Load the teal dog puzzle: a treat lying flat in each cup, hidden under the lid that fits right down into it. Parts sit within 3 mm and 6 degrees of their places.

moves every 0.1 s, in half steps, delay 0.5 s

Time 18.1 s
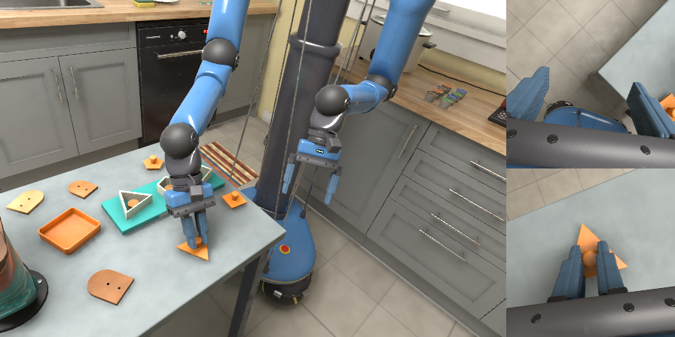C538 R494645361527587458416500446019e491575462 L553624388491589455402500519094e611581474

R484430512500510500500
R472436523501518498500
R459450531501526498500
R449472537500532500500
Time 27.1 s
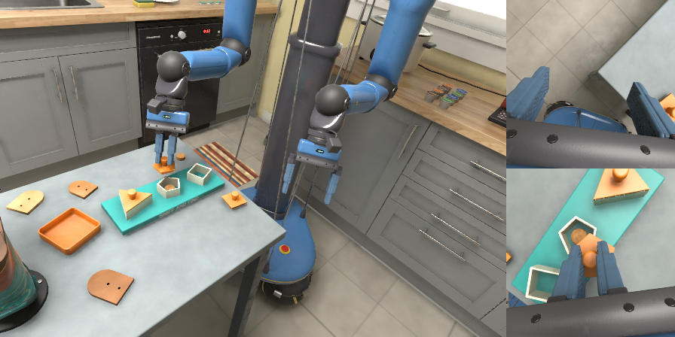C538 R466628408499590456400500501018e501584506 L553624388491589455402500519094e611581474

R499520502500500500522
R500510500
hold
hold
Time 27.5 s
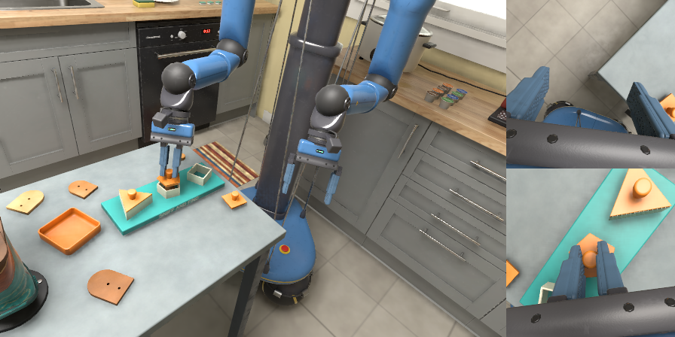C538 R470632401499590456400500501018e499584501 L553624388491589455402500519094e611581474

hold
hold
hold
hold
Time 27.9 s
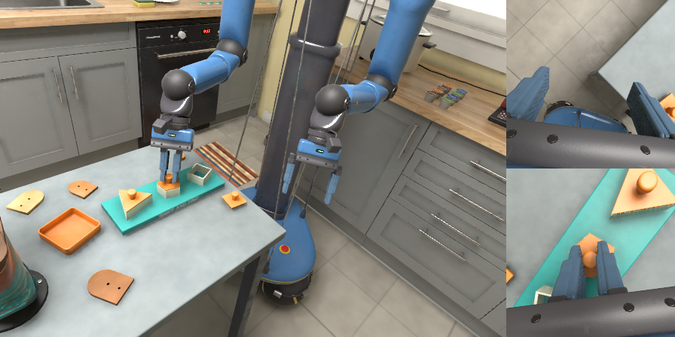C538 R470635401499590456400500501020e498584501 L553624388491589455402500519094e611581474

R501486502
R500470506
R500460519502502499500
R499460537504506499500
R500472563506510500500
R500490584508512500500
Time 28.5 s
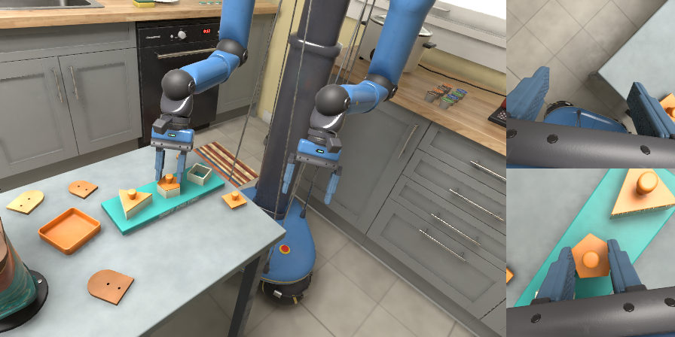C538 R470635401499590456400500501040e498584501 L553624388491589455402500519094e611581474

R498504596509516499500
R497516597509516499500
R499532592506516500500
R500546584502514501500
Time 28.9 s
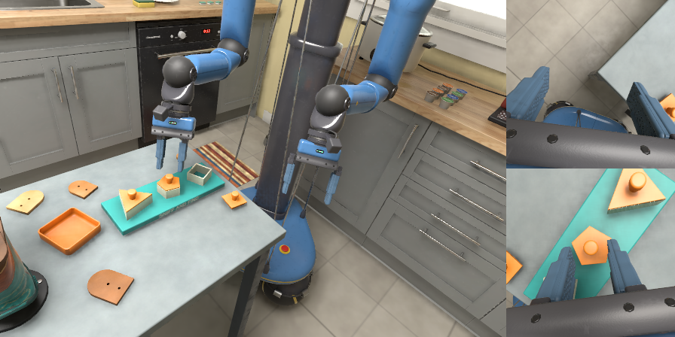C538 R470628405499591458400500503040e500584504 L553624388491589455402500519094e611581474

R499556565500510500500
R499560544
R499550525502502501500
R498534512
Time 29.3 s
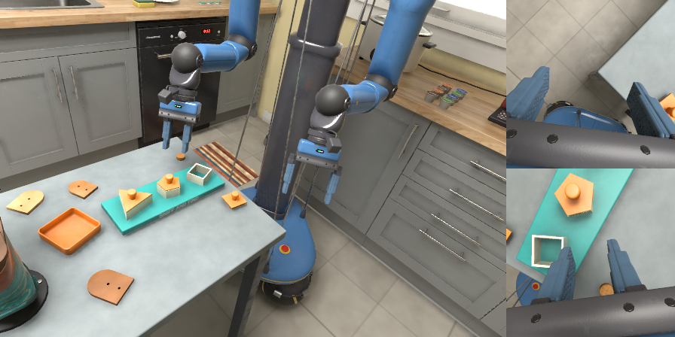C538 R469628425495593464401500514040e507582518 L553624388491589455402500519094e611581474

R501516504
hold
R500500500
hold
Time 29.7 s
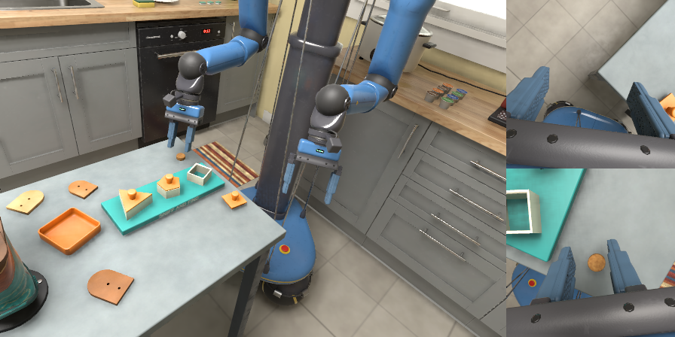C538 R469639440493593465402500522040e515578528 L554624388491589455402500519094e611581474

R500500500500500500497
R500506500500500500496
R501512498
R501514498
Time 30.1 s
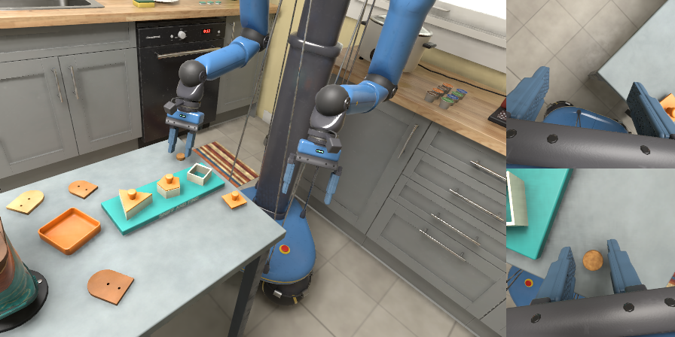C538 R469644441492594465403500522040e516577529 L553624388491589455402500519094e611581474

R500512500
R500506500498500499497
hold
hold
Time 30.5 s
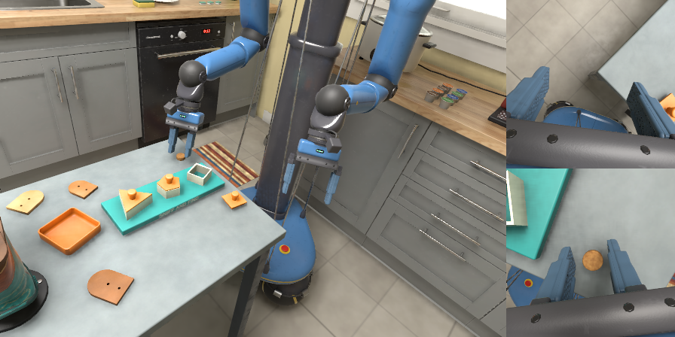C538 R469645442492594466403500522040e516577529 L553624388491589455402500519094e611581474

R499500502502500501497
hold
R500500500500500500497
hold
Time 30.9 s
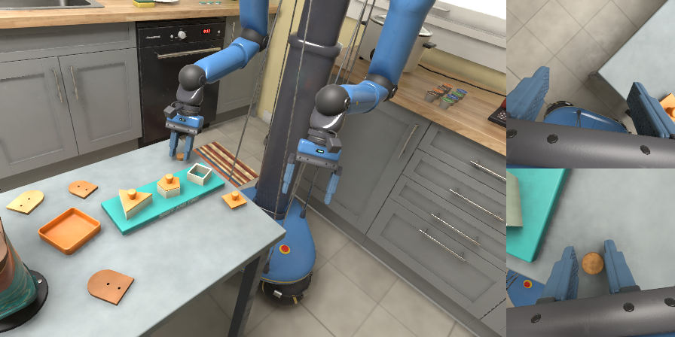C538 R469647441492593465403500522033e516578528 L553624388491589455402500519094e611581474

R500500500500500500497
hold
R500496500
R500484500
